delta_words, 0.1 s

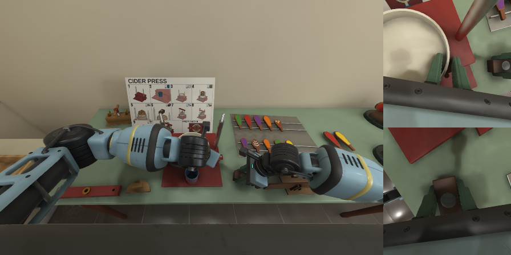R 198 532 205, -35 93 11, 30 0 95, 35. L 59 447 265, 27 84 47, 85 3 -53, 18. Base. Head 0 48. Camera 550, 0 74 67, 100 0 0

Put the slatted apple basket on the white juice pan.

R right 0 tipaway 0 close 10 L left 1 up 7 tipaway 0 B500500500
